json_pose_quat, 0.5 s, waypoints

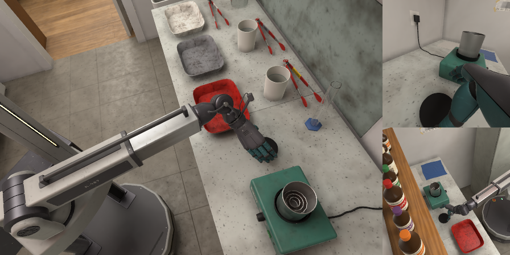R 590 585 75, 39 35 -85, 76 -65 8, 93, tips 15 -19 117, 21 113 114, 4 113 118, -13 114 115, -28 110 93. Camera 655 152 903, -36 38 -85, 86 50 -14
{"arm": {"position": [0.590, 0.585, 0.075], "rotation": [0.076, -0.869, -0.413, -0.261], "gripper": 0.093, "thumb": [0.015, -0.019, 0.117], "index": [0.021, 0.113, 0.114], "middle": [0.004, 0.113, 0.118], "ring": [-0.013, 0.114, 0.115], "little": [-0.028, 0.110, 0.093]}}

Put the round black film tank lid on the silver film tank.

{"arm": {"position": [0.597, 0.598, 0.014], "rotation": [0.077, -0.870, -0.415, -0.257], "little": [-0.028, 0.110, 0.092]}}
